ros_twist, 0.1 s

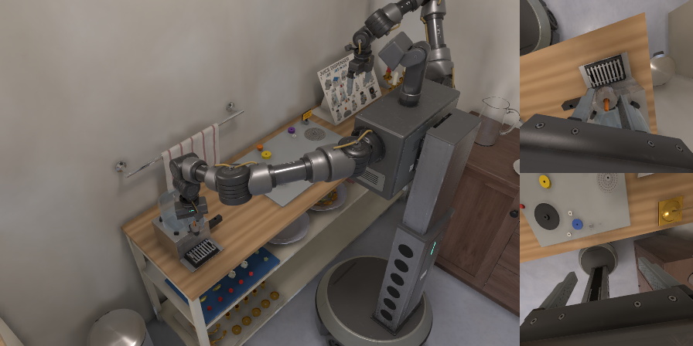R 372 -201 1177, 0 0 -100, 0 -100 0, 110. L 463 628 908, 0 0 -100, 50 87 0, 43. Base. Camera -489 1159 2094, 55 -50 -66, -70 -72 -4

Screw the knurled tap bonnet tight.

right_twist: {linear: {x: 0.000, y: 0.000, z: 0.000}, angular: {x: 0.00, y: 0.00, z: 0.00}}
right_gripper: {position: 0.110}
left_twist: {linear: {x: 0.003, y: 0.008, z: -0.003}, angular: {x: 0.01, y: -0.03, z: 2.02}}
left_gripper: {position: 0.043}
cmd_vel: {linear: {x: 0.000, y: 0.000}, angular: {z: 0.00}}
